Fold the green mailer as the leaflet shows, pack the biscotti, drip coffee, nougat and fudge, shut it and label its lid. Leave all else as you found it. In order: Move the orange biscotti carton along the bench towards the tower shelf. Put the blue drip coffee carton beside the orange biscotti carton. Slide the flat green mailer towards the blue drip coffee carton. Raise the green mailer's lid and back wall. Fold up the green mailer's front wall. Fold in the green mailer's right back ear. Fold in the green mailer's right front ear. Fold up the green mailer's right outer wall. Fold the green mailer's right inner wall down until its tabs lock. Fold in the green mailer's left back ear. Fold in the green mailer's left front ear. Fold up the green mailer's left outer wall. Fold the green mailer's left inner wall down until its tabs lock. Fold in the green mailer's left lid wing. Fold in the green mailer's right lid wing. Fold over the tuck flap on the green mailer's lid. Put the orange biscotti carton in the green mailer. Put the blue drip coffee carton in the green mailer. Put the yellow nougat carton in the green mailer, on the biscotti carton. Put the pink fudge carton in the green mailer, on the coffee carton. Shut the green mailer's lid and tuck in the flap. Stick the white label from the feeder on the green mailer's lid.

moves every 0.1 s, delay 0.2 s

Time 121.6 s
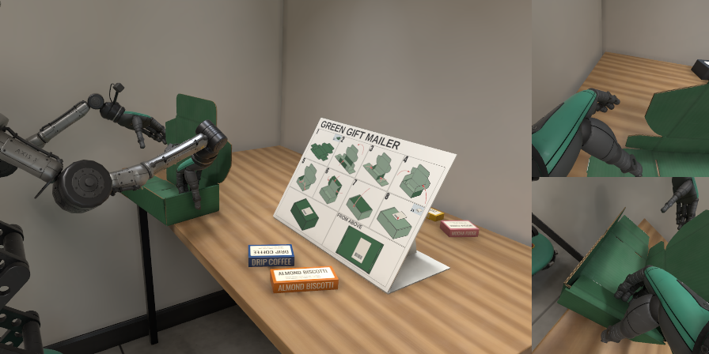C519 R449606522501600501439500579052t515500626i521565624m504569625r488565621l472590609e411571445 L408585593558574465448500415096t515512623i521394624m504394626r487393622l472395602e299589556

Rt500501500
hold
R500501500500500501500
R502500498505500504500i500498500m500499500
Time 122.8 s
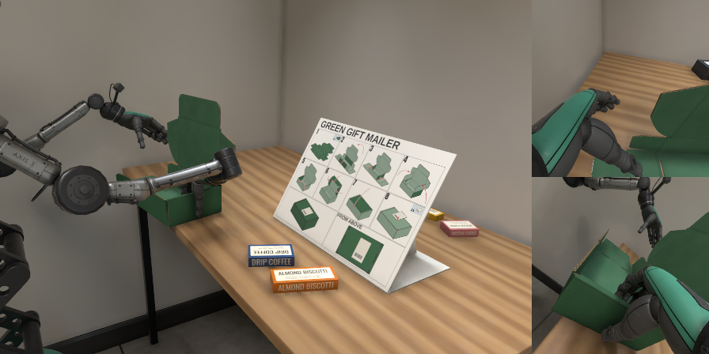C519 R450608521479594528443465574049t515502626i521564625m504568625r488565621l472590609e410572444 L408586593558574465448500415096t515512623i521394624m504394626r487393622l472395602e299589556

hold
R499502502492500494500t500502500i500497499
R498504503480500486500
R497505504473500480500t500503500
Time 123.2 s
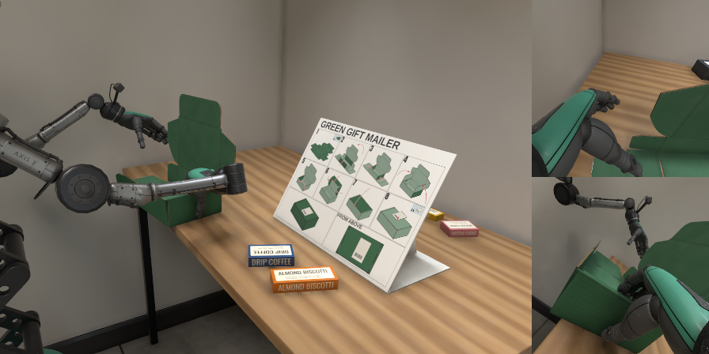C519 R451607520469586542447448567050t515501626i521565625m504567625r488565621l472590609e411571445 L408586593558574465448500415096t515512623i521394624m504394626r487393622l472395602e299589556

R497506504472500479500t500503500i500497500m500499500
R497506504475500481500t500503500
R498505503481500486500t499500500
R499503501490500492500m500499500
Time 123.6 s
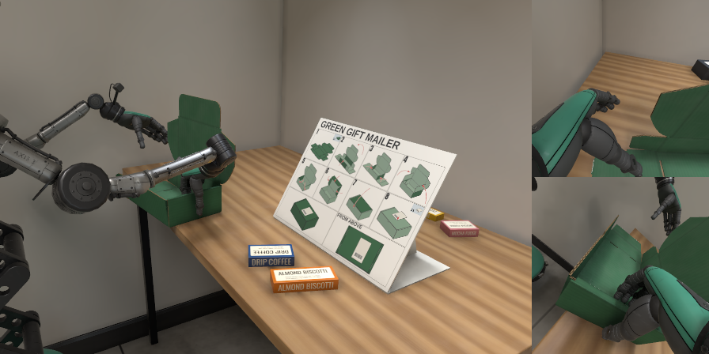C519 R450609520494600508439490579044t516505626i521563625m504566625r488565621l472590609e411571444 L408585593558574465448500415096t515512623i521394624m504394626r487393622l472395602e299589556

Rt500501500
R500501500500500500500
hold
Rm500499500
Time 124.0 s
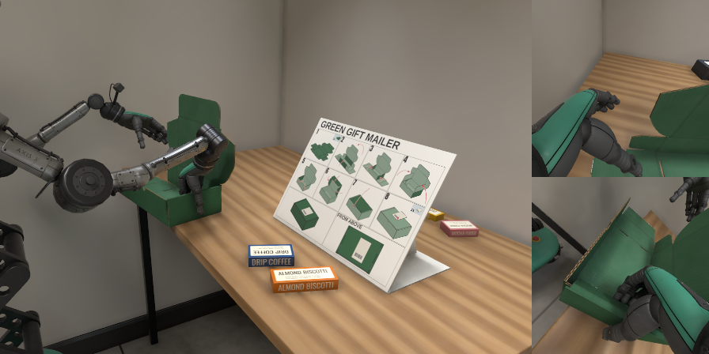C519 R451610520505600496439506579044t515504626i521562625m505565625r488565621l472590609e411570445 L408586593558574465448500415096t515512623i521394624m504394626r487393622l472395602e299589556

R500500500i500498500
L502499500
R500500500499500499500 L503498500
R500502501494500495500t500502500m500499500 L503498500
R499504502489500492500
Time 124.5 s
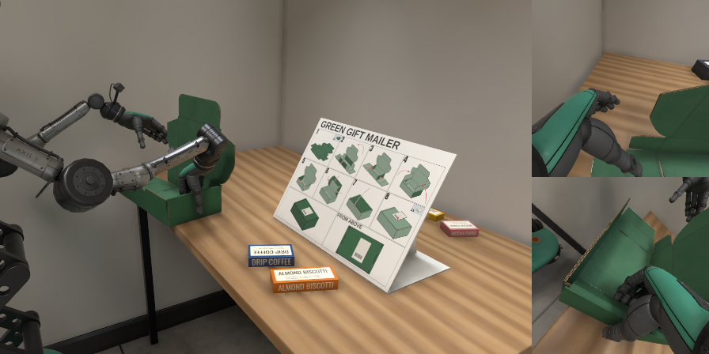C519 R451610520504600496439506579042t515505626i521561625m505564625r488565621l472590609e411570445 L408585593558574465448500415096t515512623i521394624m504394626r487393622l472395602e299589556

R499504502491500493500
R499502501i500498500
R500501500499500499500m500499500
Rt500503500i500497500 L500500500
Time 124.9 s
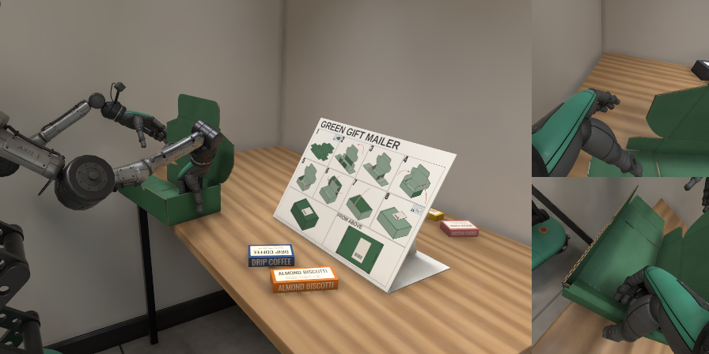C519 R451611521512598485440519578041t515506626i521560625m505563625r488565621l472590609e411569447 L409585593558574465448500415096t515512623i521394624m504394626r487393622l472395602e300589556

Rm500499500
R499500499i500497499m500499500
R500499498502500502500t500503500i500496499m500498500
R500498497505500504500m500498500
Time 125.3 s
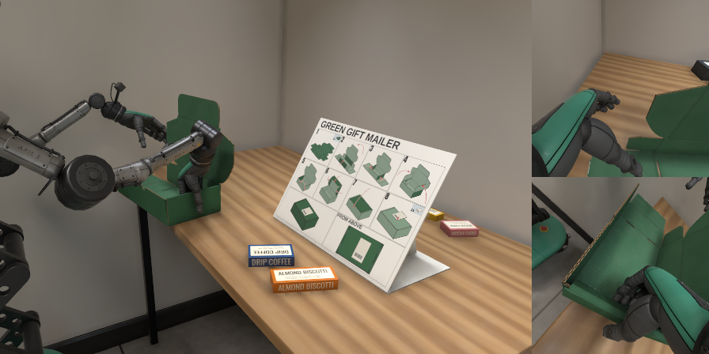C519 R451611521513598485440519578038t516507625i521559625m505562625r488565621l472590609e411569447 L409585593558574465448500415096t515512623i521394624m504394626r487393622l472395602e300589556

R501497496507501505500t500504500i500496499m500497500
R501496496507501505500t500504499i500494499m500497500
R501496496506500505500m500497500
R500496496506500505500t501507499i499490498m500493499
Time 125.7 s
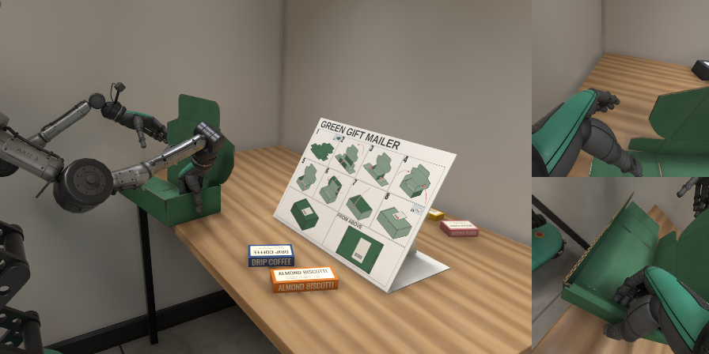C519 R451610520507599492440511579034t515510625i521558625m505560625r488565621l472590609e411570445 L409585593558574465448500415096t515512623i521394624m504394626r487393622l472395602e300589556

R500496496506500505500t501509499i499490498
R501497496506501504500t501511499i499490498m500494499
R501498497t500513499i499491498m500495500r500499500
R501500498t500513499i499490497m500495500
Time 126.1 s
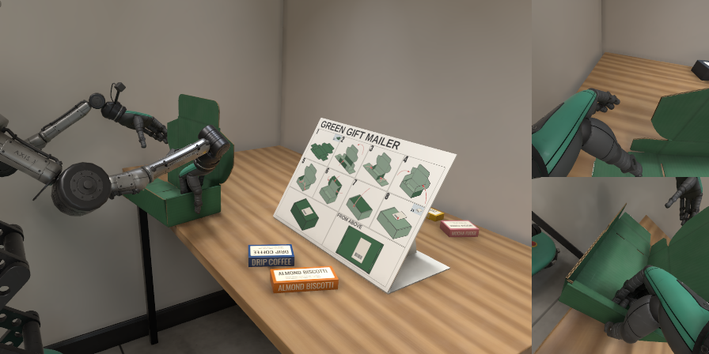C519 R451609518500600501440500580024t516513624i521552625m505553624r488565621l472590609e411571443 L409585593558574465448500415096t515512623i521394624m504394626r487393622l472395602e300589556

R501500499t501515499i499488496m500494499
R502500498t501517497i499488495m500492497r500499500
Rt501519497
R502499498t501521496m500493497r500499500
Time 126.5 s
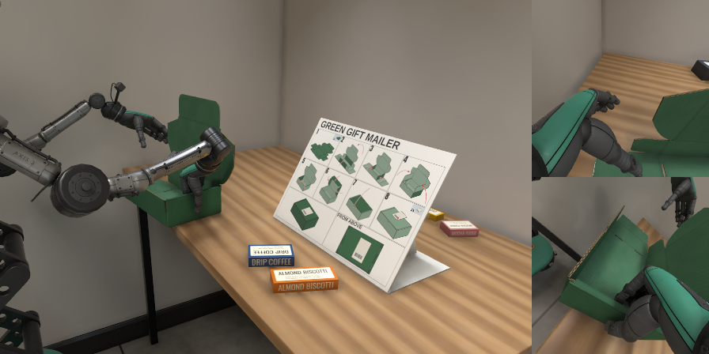C519 R451609518499600503440497580021t516514625i520549625m504551625r488564621l472590609e411572442 L409585593558574465448500415096t515512623i521394624m504394626r487393622l472395602e300589556

R501499498t502522496i500488495r500498500
R501500498
R501500498t502523495i499486494m501491496l500499500
R502500498t501525495r500498499
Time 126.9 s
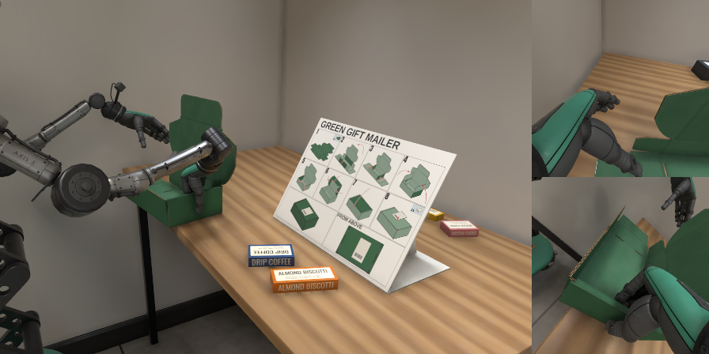C519 R452609517499600503440497580020t515515625i520549625m503550626r488563621l472590609e411572442 L409585593558574465448500415096t515512623i521394624m504394626r487393622l472395602e300589556

hold
Rt501529494i494488494l500498500
Rt502531493i493487494m501492496
hold
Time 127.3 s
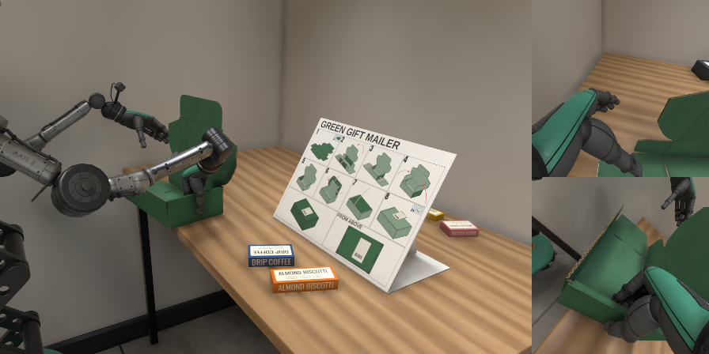C519 R452609516499600503440497580019t516514625i525546624m503549625r488560621l472589609e411571441 L409585593558574465448500415096t515512623i521394624m504394626r487393622l472395602e300589556

Rt504531493i498485493m502490494l500498500
Rt504533492i497484492m503489493r500499500
hold
Rt504535491i497484492l500498500
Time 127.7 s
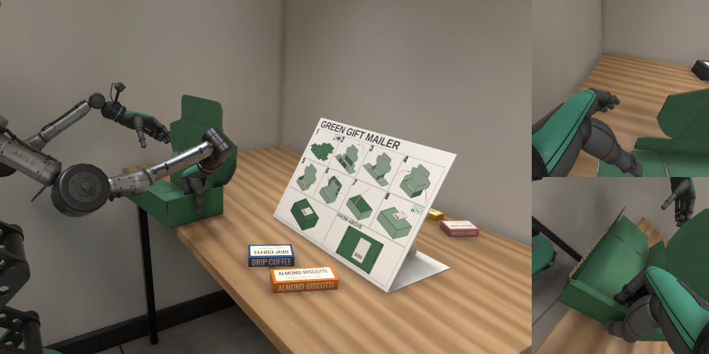C519 R452609516499600503440497580018t515514625i523547625m503549625r488560620l472586609e411571441 L409585593558574465448500415096t515512623i521394624m504394626r487393622l472395602e300589556

Rt504534491i498484492m503489494r500499500
Rt504533490i498483491m503489493r500498500l500498500
Ri498482490m502489493l500498500
R498498498t503534489i498481490m501488493r500498500
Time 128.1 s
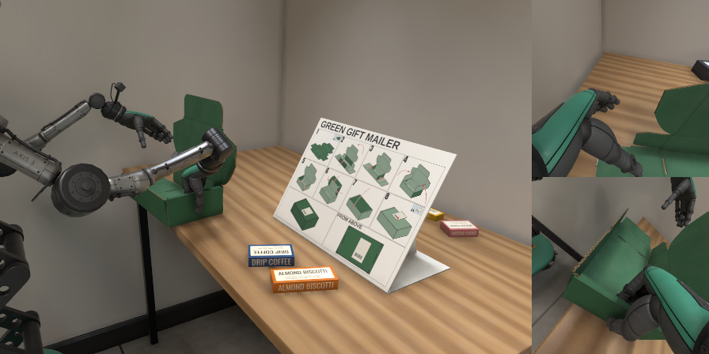C519 R452609516499600503440497580012t515520624i520546624m504547624r488559620l472583609e411571441 L409585593558574465448500415096t515512623i521394624m504394626r487393622l472395602e300589556

hold
Rt503530490i498482490r500498500l500498500
Rt504532488i498481489m501489493r500498499
Rt504534487r500498499l500498500
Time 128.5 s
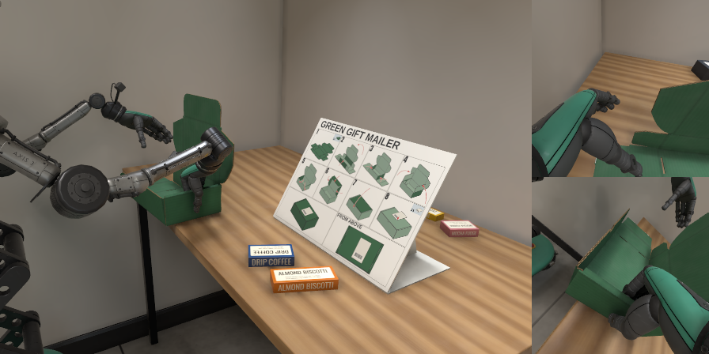C519 R452608516499600503440497580003t516526624i520544623m505544623r488556620l472581609e411572441 L409585593558574465448500415096t515512623i521394624m504394626r487393622l472395602e300589556

Ri498480489m501488493r500498499l500498500
R500500500499500500500t504536486i497480488l500498500
R499501500497500498500
R499502501495500496500t504536485m501488492l500497500
R499503501494500495500
R499503501494500496500
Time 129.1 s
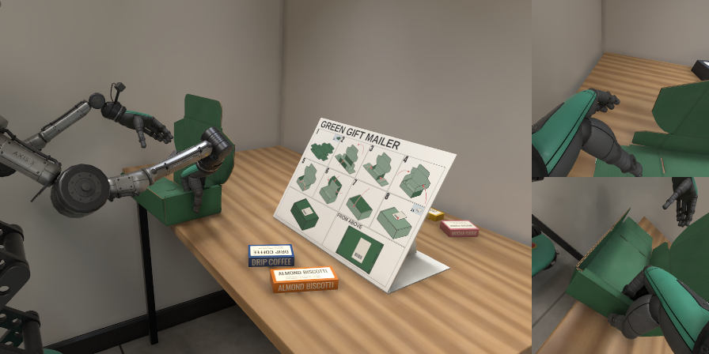C519 R452609516500600501440499580003t516526624i521544623m504544624r488554619l472578609e411572441 L409585593558574465448500415096t515512623i521394624m504394626r487393622l472395602e300589556

R499503501494500496500i497480488l500497500
R499503501493500495500
R499504501493500494500
R499504501494500495500l500497500
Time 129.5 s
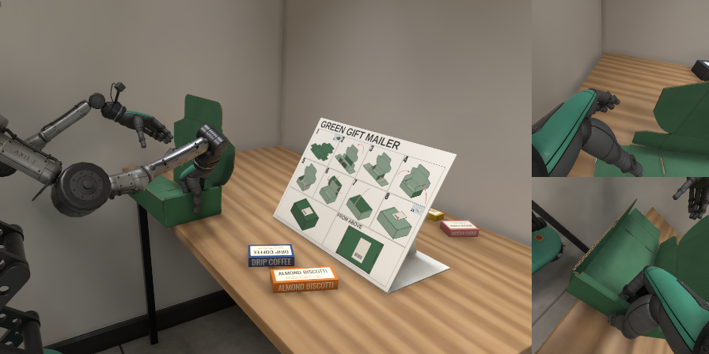C519 R452610516505600494440508580003t516525624i521543623m505544623r488554619l472576609e411571442 L409585593558574465448500415096t515512623i521394624m504394626r487393622l472395602e300589556

R500504500496500497500
R500503500
Rt504538484l501497500
hold
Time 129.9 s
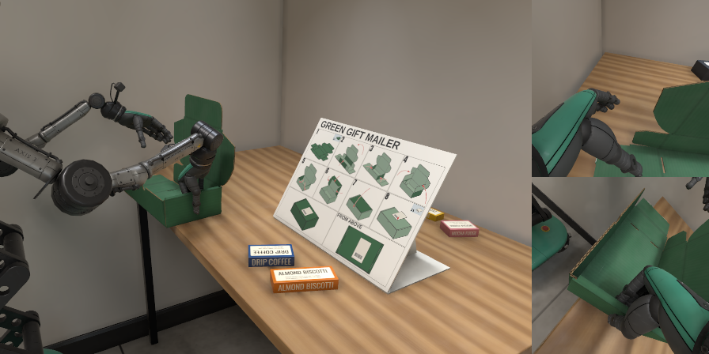C519 R452611516513598485441519579003t516525624i520543623m505543623r488554619l472572609e411571443 L408585593558574465448500415096t515512623i521394624m504394626r487393622l472395602e300589556

Rt504537485i497482489
R500504500t503529490i498486492m501491495r500501501l500498500
R500505500t502523493i498489494m501492496l500499500
R500506500t501519495i499491496m501494497r500502501
R501507499t501517496i499493497m501495497r500501501l500499500
R501507499t501515497i499495498
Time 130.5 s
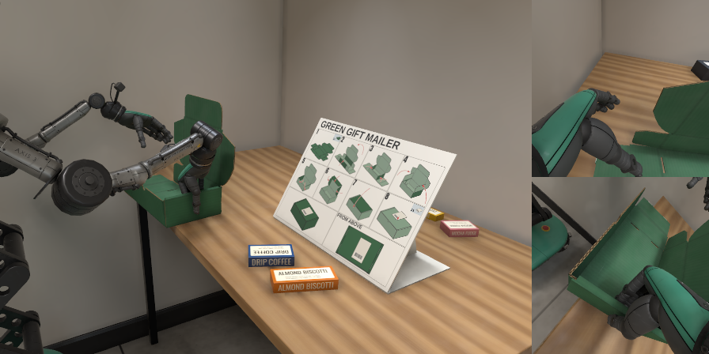C519 R451611516513598485441520578004t516524624i521542623m504543623r488555620l473568609e411571443 L408585593558574465448500415096t515512623i521394624m504394626r487393622l472395602e300589556

R501507499t501514497i500496498
Rt500513498i500497499m501496498l500499500
Rt500512498
Rm501497499
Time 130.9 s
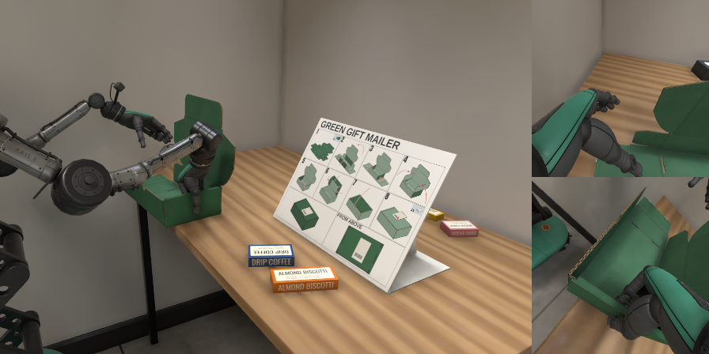C519 R451611516513598485441520578005t516523624i520542623m504542622r488556621l472567609e411571443 L408585593558574465448500415096t515512623i521394624m504394626r487393622l472395602e300589556

R501505498501500502500t500508499i500498499m501498499
R502503496503500503500t500502500i500499500m500499500
R503502494505500504500t500499500i500501500m499501500r500501500l500501500
R504500493506500505500t500499500i500501500m499502500r500502500l500502500
R503498494507500506500t500499500i500504501m500503500r500503500l500503500
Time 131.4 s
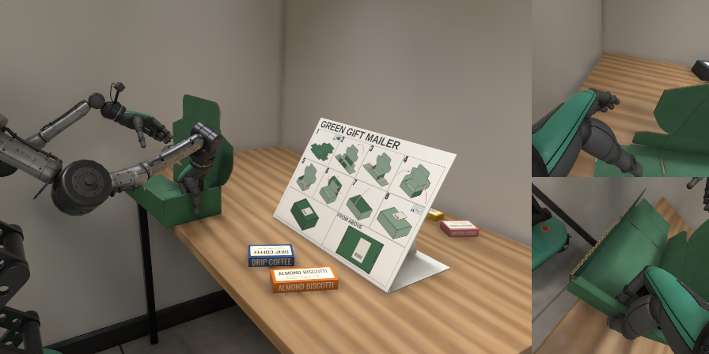C519 R451611516512598486441518579006t515522625i520543623m504542622r488556621l472567609e411571443 L408585593558574465448500415096t515512623i521394624m504394626r487393622l472395602e300589556

R503496494507500506500t500498499i500505501m499503500r500503500l500504500
R502496494507500505500t500496499i500515501m499510501r500505500l500507500
R502495494506500504500t500493499i501531500m499518502r500508500l500511500
R502493495506500504500t500490500i500532500m499527503r500512500l500515500
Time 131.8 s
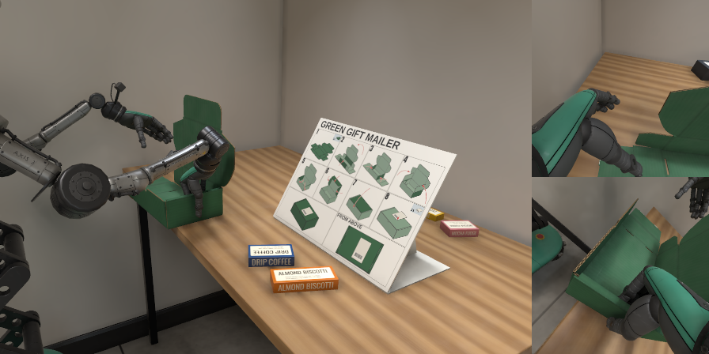C519 R453611514504600495440507580009t515519625i520542623m503545622r488559621l472570609e411572441 L409585593558574465448500415096t515512623i521394624m504394626r487393622l472395602e300589556

R502487497t500487500i500526501m500526502r500515501l501513500
R501479498t500485501i500518502m499524501r500519501l501512498
R499467499t500484500i501516501m502519500r500516501l501511496
R497462501500501500500t500488500i501513500m502516500r500516500l500509496
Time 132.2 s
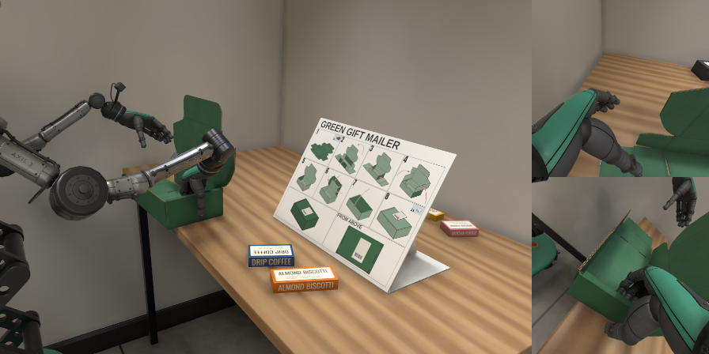C519 R453608512499600503440497580050t515509624i520576624m502571625r487572621l472587610e411572439 L409585593558574465448500415096t515512623i521394624m504394626r487393622l472395602e300589556

R491465508501503499500t500495500r500511499
R485473517502505498500t500501500
R477486529503508496500t500504500l499503499
R476500534504509495500t500504500l499502499
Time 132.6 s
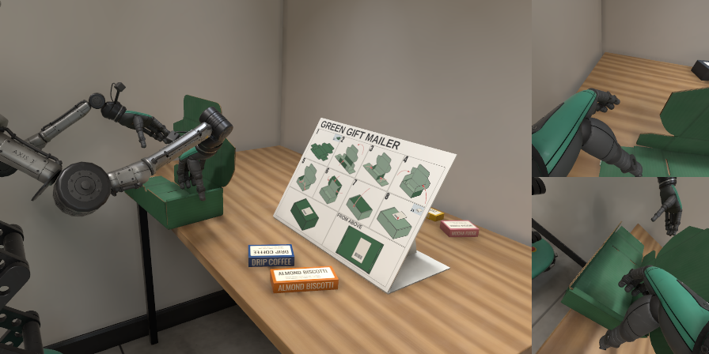C519 R453596513499600503440497580084t515492624i521592625m504591625r487590622l473595607e413570439 L409585593558574465448500415096t515512623i521394624m504394626r487393622l472395602e300589556

R481518530504508496500t500504500l499500500
R492531521503505497500t500503500
R500539513
R504540507
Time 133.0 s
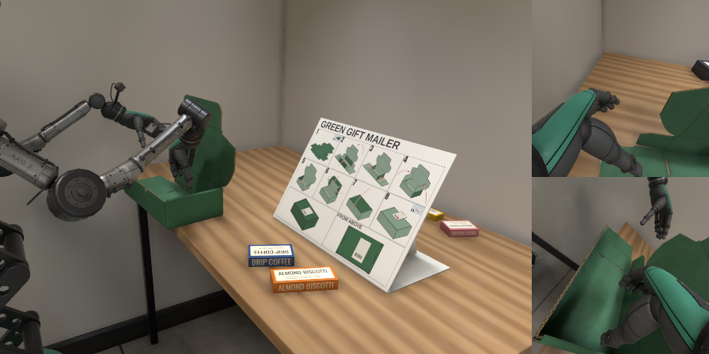C519 R444593525506599508450496587082t515497625i521594625m504594625r487595621l472597606e408575441 L409585593558574465448500415096t515512623i521394624m504394626r487393622l472395602e300589556

R503535504
R501529502
R501523501
R500519500500500500500
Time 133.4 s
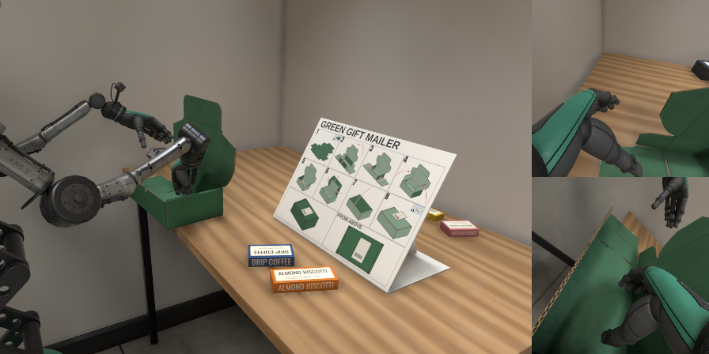C519 R444609529507599509452496587080t515499625i521594625m504594625r487595621l472596606e405578442 L409585593558574465448500415096t515512623i521394624m504394626r487393622l472395602e300589556

R500511500
hold
Rt500503500 L502501501500500501500
hold
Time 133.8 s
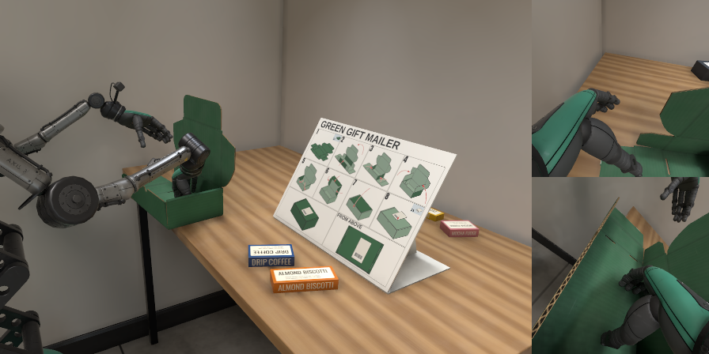C519 R444614530508599508452497588082t515497624i521594625m504594625r487595621l472596606e404578442 L408585593558574465448500414096t515512623i521394624m504394626r487393622l472395602e300589556

Rt500504501 L502500500
Rt500504501
Rt500505501i499500501 Le505503493
Le513507483
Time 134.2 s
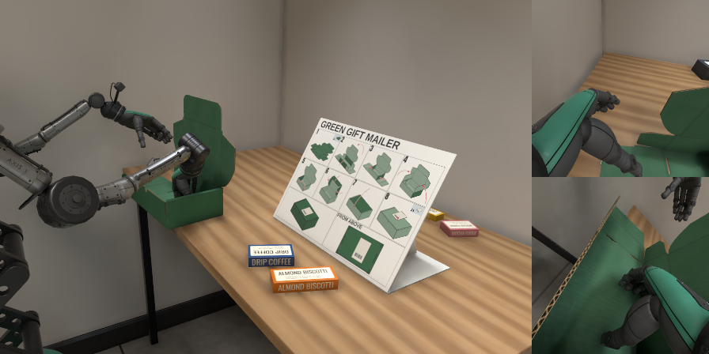C519 R444614530509599508452498588082t515497624i521594625m504594625r487595621l472596606e404578442 L408585593557574465448500415096t515512623i521394624m504394626r487393622l472395602e300589556

Le519510476
Rt501505501 L502500501e522509475
Rt501506501 Le521507477
hold
